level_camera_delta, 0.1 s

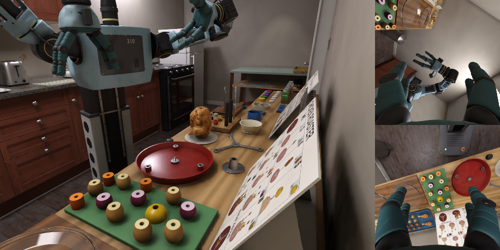R -246 46 555, 0 100 0, 70 0 71, 112, tips 19 -66 131, 19 66 131, -19 66 131, -19 -66 131. L -13 -64 681, -67 20 -72, 26 -84 -47, 112, tips 19 66 131, 19 -66 131, -19 -66 131, -19 66 131. Base. Camera 1197, -1 34 94, 100 2 0

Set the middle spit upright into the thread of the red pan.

R500500500 L590454476496446563500i500500500m500500500 B500500500
